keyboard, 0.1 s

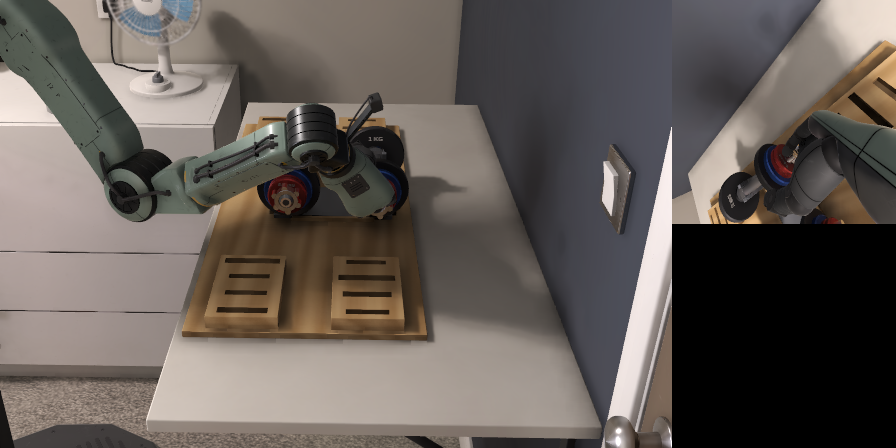R 66 592 1265, 8 26 96, 52 82 -26, 40, tips 20 14 149, 21 93 150, 8 52 89, -14 49 80. Base. Camera 738, 0 48 88, 100 -1 0

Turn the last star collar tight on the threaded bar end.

> d4 f8 w1 z2
